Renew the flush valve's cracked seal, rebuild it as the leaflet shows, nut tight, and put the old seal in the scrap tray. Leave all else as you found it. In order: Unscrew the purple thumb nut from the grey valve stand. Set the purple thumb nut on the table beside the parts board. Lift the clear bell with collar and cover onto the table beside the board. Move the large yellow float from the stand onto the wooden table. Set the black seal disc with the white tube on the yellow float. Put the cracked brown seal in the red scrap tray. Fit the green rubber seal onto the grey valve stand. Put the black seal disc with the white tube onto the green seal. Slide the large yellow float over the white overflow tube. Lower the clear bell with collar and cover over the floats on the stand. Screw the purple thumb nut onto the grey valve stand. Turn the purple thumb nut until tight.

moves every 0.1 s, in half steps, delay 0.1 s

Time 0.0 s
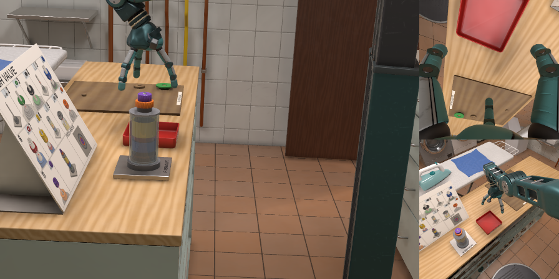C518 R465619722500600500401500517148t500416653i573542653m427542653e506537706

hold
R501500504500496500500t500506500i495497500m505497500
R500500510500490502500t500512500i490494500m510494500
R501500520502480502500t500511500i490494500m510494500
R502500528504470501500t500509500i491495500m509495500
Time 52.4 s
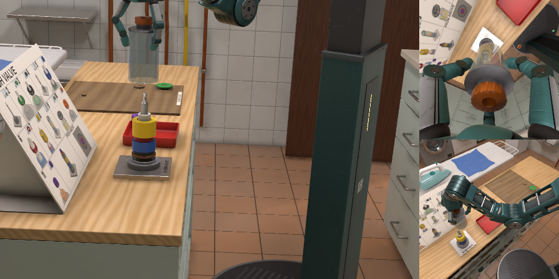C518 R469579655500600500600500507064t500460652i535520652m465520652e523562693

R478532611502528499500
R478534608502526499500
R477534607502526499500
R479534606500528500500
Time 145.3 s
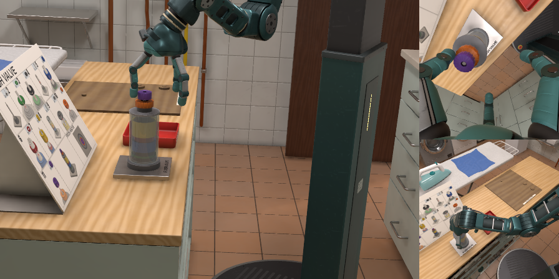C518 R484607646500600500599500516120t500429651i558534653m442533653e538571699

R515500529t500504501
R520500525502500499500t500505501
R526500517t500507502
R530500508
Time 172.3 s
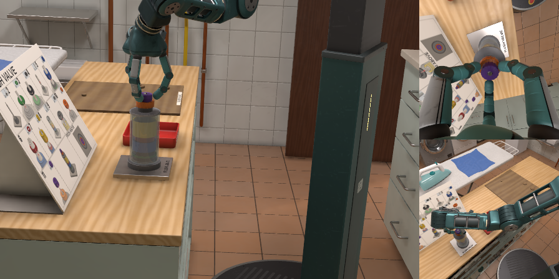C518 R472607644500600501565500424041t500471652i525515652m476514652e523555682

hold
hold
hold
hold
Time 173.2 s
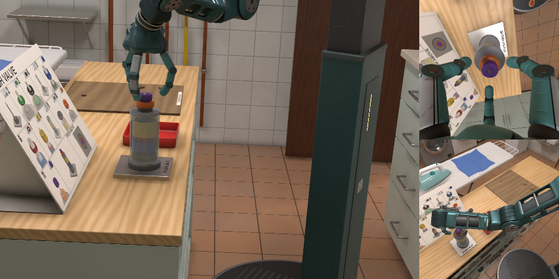C518 R472604644500600500570500428070t500457653i537522652m463521653e524556683

R506456506500462500500
R512462512500460500500
R517470518500460500500
R522474522500462500500
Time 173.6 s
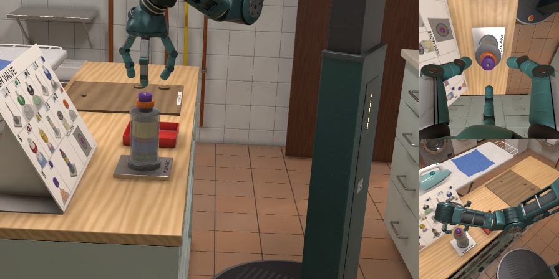C518 R473596646500600500587500451070t500457653i537522652m463521653e526560686

R527478526500462500500
R527478526500460500500
R527478526502460499500
R524478525502462499500
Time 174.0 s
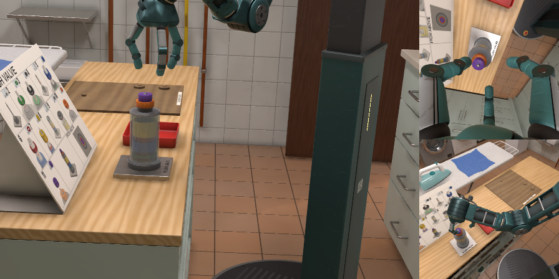C518 R479591651500600500597500477070t500457653i537522652m463521653e531565691

R524478525500462500500
R524480525500462500500
R521484520500470500500
R515488514500480500500
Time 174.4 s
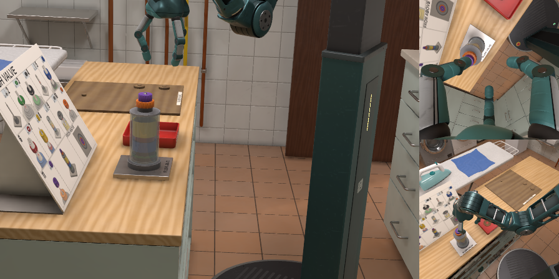C518 R484586656499600500600501504070t500457653i537522652m463521653e534569697

R509494507500490500500
hold
hold
hold
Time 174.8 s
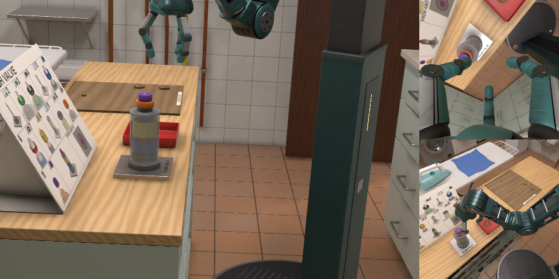C518 R485585657499600500599501511070t500457653i537522652m463521653e535570698

hold
hold
hold
hold
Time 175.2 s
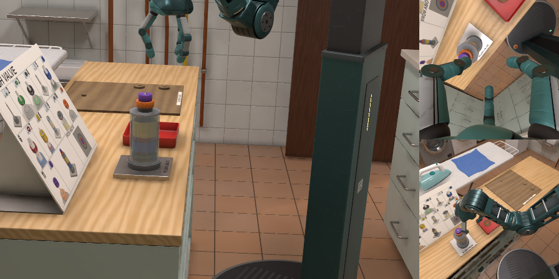C518 R485585657499600500599501510070t500457653i537522652m463521653e535570698

hold
hold
hold
hold
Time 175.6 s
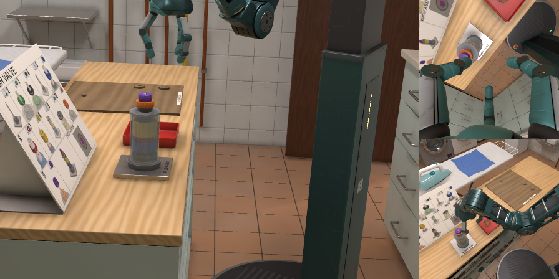C518 R485585657499600500599501510070t500457653i537522652m463521653e535570698

done
